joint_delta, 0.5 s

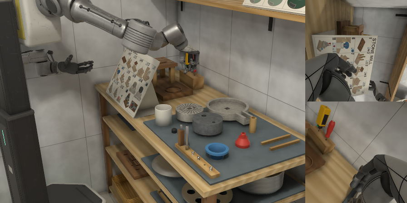R joints 19 73 -40 114 36 -50 55, 596 -425 1015, 4 3 -100, 100 1 4, 20, tips 16 32 134, 25 69 135, 7 69 136, -11 44 71. L joints -41 13 -15 132 101 -39 40, 295 61 1035, 20 -85 49, -84 11 53, 104, tips 9 10 133, 25 -112 135, 6 -113 135, -11 -113 131. Torso joints 887. Base. Camera -582 -1577 1520, 59 72 -37, 76 -65 -3

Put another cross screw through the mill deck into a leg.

R321604602491486581599501t500500500i501500500m500500499r500500500 L500500500500500500501500t500500500i500500500m500500500 B500500500
